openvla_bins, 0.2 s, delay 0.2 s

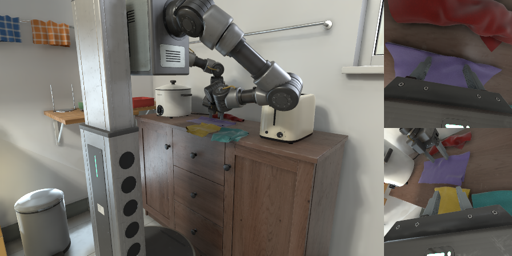R 117 -77 1160, 9 37 92, 88 41 -25, 40. L 148 -67 1395, 0 97 22, 70 16 -70, 76. Base. Camera 1080, -1 -97 -23

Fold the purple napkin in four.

128 128 128 128 128 128 92 129 131 129 128 128 128 177 128 128 128
